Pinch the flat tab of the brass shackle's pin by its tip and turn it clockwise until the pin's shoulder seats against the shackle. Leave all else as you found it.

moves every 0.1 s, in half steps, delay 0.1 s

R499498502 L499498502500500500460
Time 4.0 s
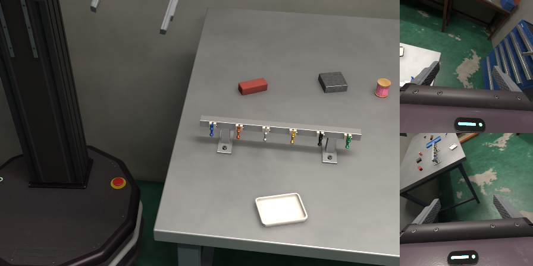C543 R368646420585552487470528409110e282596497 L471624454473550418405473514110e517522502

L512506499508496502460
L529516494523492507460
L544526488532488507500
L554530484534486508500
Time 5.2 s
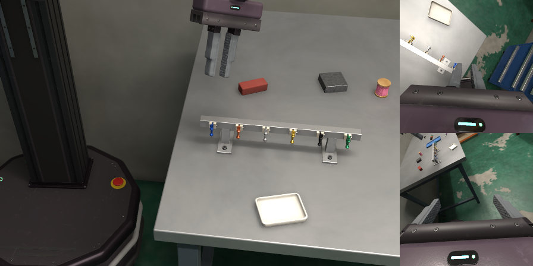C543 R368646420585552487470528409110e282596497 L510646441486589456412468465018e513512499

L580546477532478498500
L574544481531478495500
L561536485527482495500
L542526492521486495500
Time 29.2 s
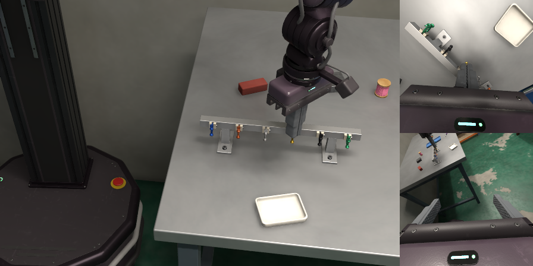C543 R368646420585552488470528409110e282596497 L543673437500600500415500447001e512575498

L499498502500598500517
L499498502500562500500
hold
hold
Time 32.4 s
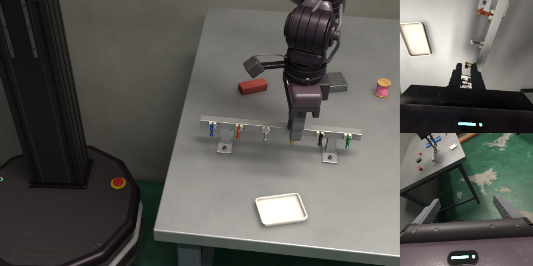C543 R368646420585552488470528409110e282596497 L543673437499600500488500599017e494599495

L499498502500392500500
L499498502501394498500
L499496502501394498500e451530491
L499496502498392499500e440532491
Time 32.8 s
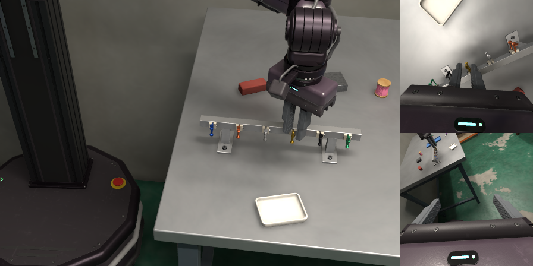C543 R368646420585552488470528409110e282596497 L543673437500600500418499557017e485605493

L497498501498400499500e443526494
L496498503501440498500
hold
hold
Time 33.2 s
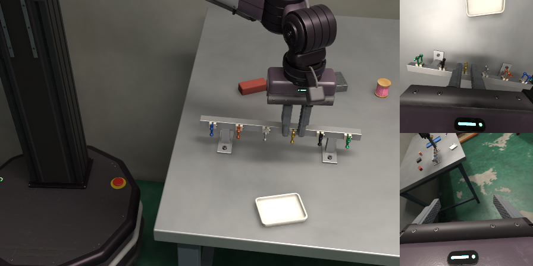C543 R367646420585552488470528409110e282596497 L543673437499600500400499502017e474610491

hold
hold
L500496500
L498496499500500500493
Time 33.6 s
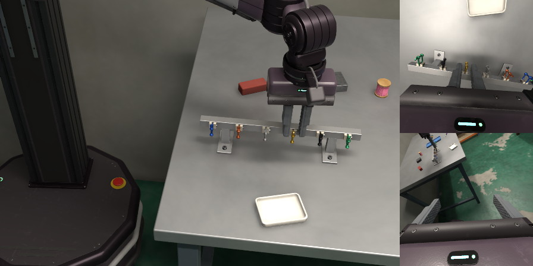C543 R368646420585552488470528409110e282596497 L543673437500600500400500503017e474610491

hold
L499498502500500500493
hold
L499498502498500499496
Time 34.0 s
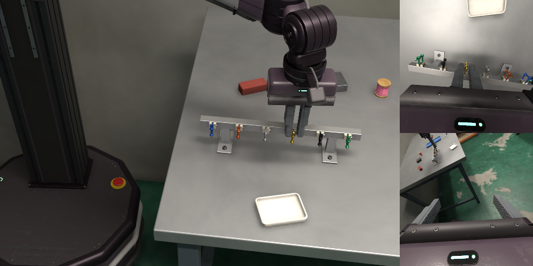C543 R368646420585552488470528409110e282596497 L543673437500600500400500503010e474610491

hold
L497498501500500500500
hold
L499496502500500500497
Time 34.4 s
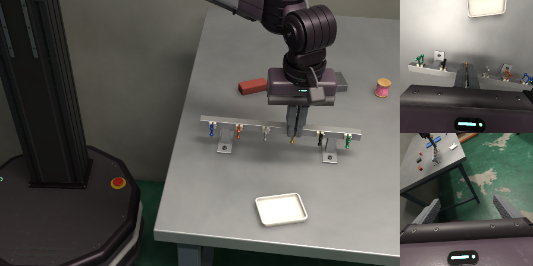C543 R368646420585552488470528409110e282596497 L543673437500600500400500503003e474610491

hold
L501498503500508500500
L501498503500544500500
L501498503500582500500
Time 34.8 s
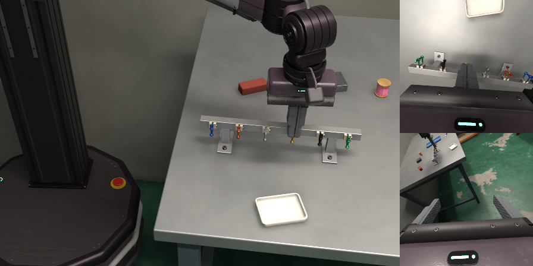C543 R368646420585552488470528409110e282596497 L543673437500600500400500510001e474610491

L501498503500598500500
L501498503499602497500
L501498503499602497500
L501498503500602500500
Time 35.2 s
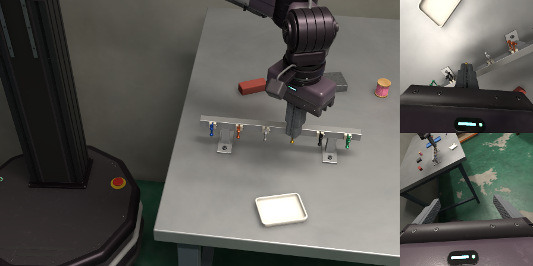C543 R368646420585552488470528409110e282596497 L543673437500600500434500575001e479608492

L501498503500602500500
L502498501501602498500
L502498501501602498500
L502498501500602500500
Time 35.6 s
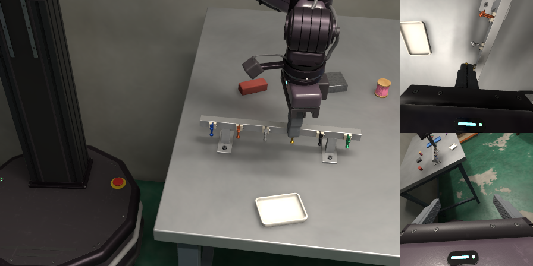C543 R368646420585552488470528409110e282596497 L543673437500600500505500600001e486604493

L502498501498602499500
L502498501499602497500
L502498501501602498500
L500498500500602500500
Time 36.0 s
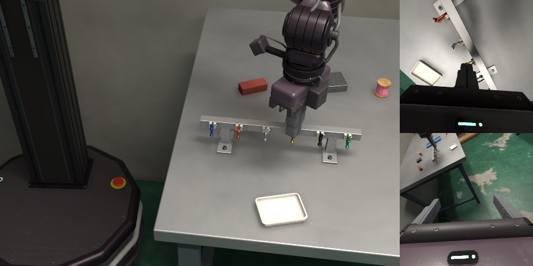C543 R368646420585552487470528409110e282596497 L543673437500600500574500567001e494599495

L500498500498602499500
L500498500498604499500
L500498500498602499500
L500498500498602499500
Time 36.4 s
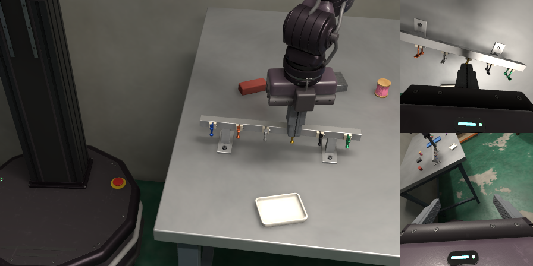C543 R368646420585552487470528409110e282596497 L543673437499600500600501495001e500593497

L498498499499602497500
L498498499499602497500
L498498499500602500500
L498498499500600500500e511486496
